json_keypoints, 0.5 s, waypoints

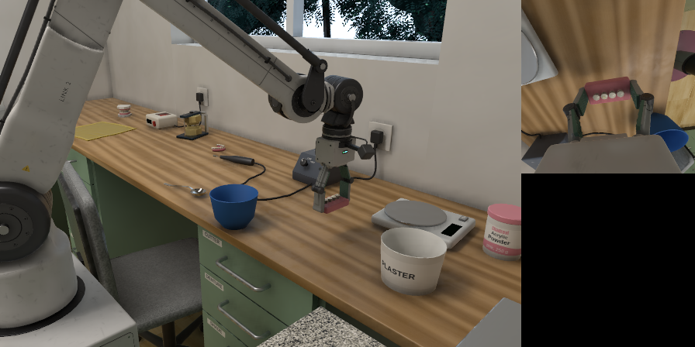R 635 -202 88, -1 0 -100, -100 1 1, 77. Base. Camera -86 -771 485, 62 71 -34, 75 -66 0
{"arm": {"points": [636.0, -202.2, 208.1, 683.5, -202.4, 87.7, 586.6, -201.2, 88.5]}, "base": [0.0, 0.0, 0.000]}

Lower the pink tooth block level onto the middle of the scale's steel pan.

{"arm": {"points": [808.4, -284.8, 204.3, 852.1, -285.4, 84.3, 764.5, -284.4, 84.3]}}
